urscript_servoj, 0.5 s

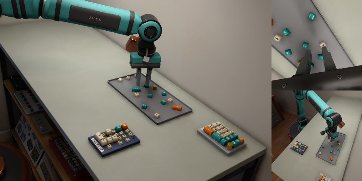R joints 22 11 89 0 79 -95, 717 -270 72, -1 -1 -100, -96 30 0, 26. Camera 138 -1164 658, 45 73 -51, 87 -48 8
servoj([0.3880, 0.1948, 1.5597, -0.0070, 1.3869, -1.6568])
rq_move(195)

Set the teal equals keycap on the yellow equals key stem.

servoj([0.2828, 0.2572, 1.5272, -0.0034, 1.3499, -1.9712])
